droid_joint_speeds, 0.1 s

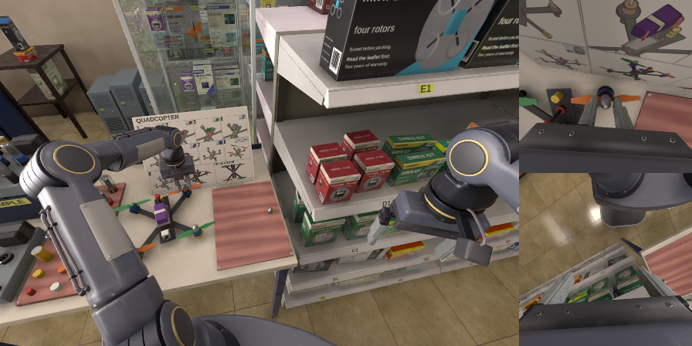R joints -18 -7 3 108 -18 87 23, 307 -204 305, 0 0 -100, 0 100 0, 110. L joints 39 44 29 74 -44 66 -150, 530 421 60, 0 0 -100, 49 -87 0, 26. Torso joints 542. Base. Camera 51 19 701, 68 16 -72, 23 -97 0

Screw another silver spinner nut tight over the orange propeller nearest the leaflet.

[0.00, 0.00, 0.00, 0.00, 0.00, 0.00, 0.00, 0.00, 0.00, 0.01, 0.00, -0.02, 0.00, 0.01, -0.01, 0.71, 0.000, 0.000, 0.000, 0.00]
